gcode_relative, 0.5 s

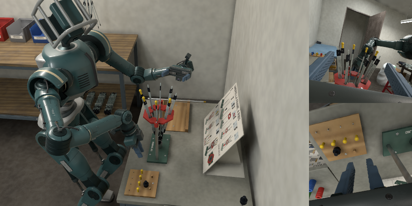R 442 -195 142, 31 5 -95, -18 98 0, 24. L 501 160 344, -14 -96 23, -99 15 1, 100. Base. Camera 828 -1162 1149, -25 78 -58, 95 30 -2

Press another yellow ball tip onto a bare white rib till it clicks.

T1 G91 G1 X3.3 Y-3.5 Z-70.8 A-0.4 B0.5 C0.0 S24.1
